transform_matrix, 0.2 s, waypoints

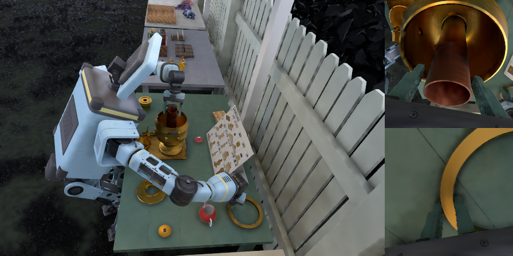R 546 -529 14, 0 0 -100, 71 -71 0, 19. L 406 -18 293, -20 -29 -94, 82 -57 0, 76. Base. Camera -17 -1008 1155, 37 65 -67, 90 -42 9
right matrix: 0.709 0.705 0.002 0.546 0.705 -0.709 0.001 -0.529 0.002 0.001 -1.000 0.014; gripper: 0.019
left matrix: 0.535 0.821 -0.200 0.406 0.769 -0.571 -0.286 -0.018 -0.350 -0.001 -0.937 0.293; gripper: 0.076
base: 0.000 0.000 0.000

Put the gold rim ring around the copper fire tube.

right matrix: 0.708 0.706 0.002 0.546 0.706 -0.708 0.001 -0.529 0.002 0.000 -1.000 0.014; gripper: 0.000
left matrix: 0.535 0.821 -0.201 0.406 0.769 -0.571 -0.287 -0.018 -0.350 -0.001 -0.937 0.292
